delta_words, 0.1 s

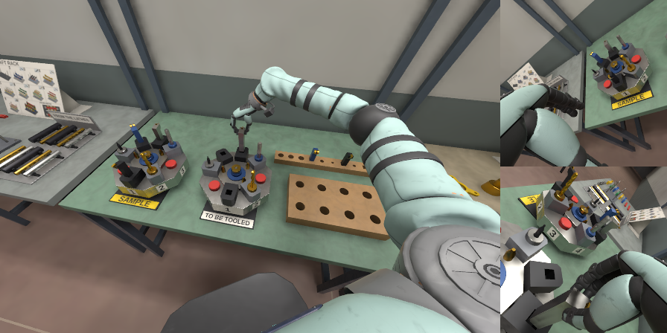R -24 375 521, 0 100 0, -99 0 15, 15, tips 14 25 104, 21 53 106, 5 53 105. L -390 158 41, 0 100 0, 33 0 -95, 81, tips 13 10 103, 18 -89 104, 3 -90 105. Base. Head -19 44. Camera 1433, 2 74 67, 100 -2 0

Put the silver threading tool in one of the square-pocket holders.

R right 0 close 15t501514496i499493498m500494497 L right 0 tipaway 0 B500500500
